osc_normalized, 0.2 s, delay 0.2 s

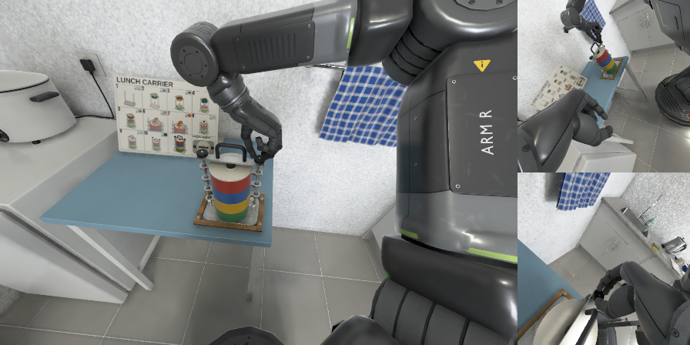R 425 -238 1037, 0 -1 -100, -43 -90 0, 11, tips 15 33 124, 23 60 125, 6 60 125, -10 40 65, -22 39 60. L 394 338 1101, 0 -1 -100, -25 97 -1, 5, tips 15 -32 124, 15 -62 126, 6 -43 74, -10 -40 66, -22 -39 59. Base. Head -31 35. Camera 144 -44 1281, 61 -43 -67, -52 -85 8

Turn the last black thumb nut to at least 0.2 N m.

[-0.008, -0.001, 0.004, -0.002, 0.004, 0.690, 0.73, 0.000, 0.000, 0.000, -0.005, -0.015, -0.006, 0.000, 0.000, 0.000, 0.000, 0.000, 0.000, 0.000, 0.000, 0.000, -0.005, 0.000, 0.002, 0.000, 0.000, 0.000, 0.88, 0.000, 0.000, 0.000, 0.000, 0.000, 0.000, 0.000, 0.000, 0.000, 0.000, 0.000, 0.000, 0.000, 0.000, 0.000, 0.000, 0.000, 0.000, 0.000, 0.000]
